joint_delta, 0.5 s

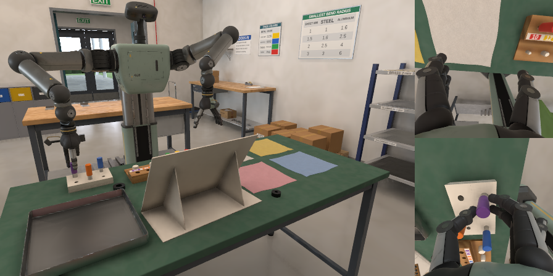R joints 97 77 -123 111 -65 -7 -59, 400 -439 90, 0 0 -100, -100 -1 0, 20, tips 0 -20 145, 23 17 146, 0 17 147, -23 103 129. L joints 123 40 -138 126 -56 7 -103, 427 228 195, 0 0 -100, 0 -100 0, 126, tips 0 76 145, 23 -74 147, 0 -74 147, -23 -74 147. Torso joints 830. Base. Camera 1600 -456 537, -82 48 -30, 50 86 0

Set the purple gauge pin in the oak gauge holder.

R500500500500500500500501t500499501i500492500m500500499r500501500 B500500500
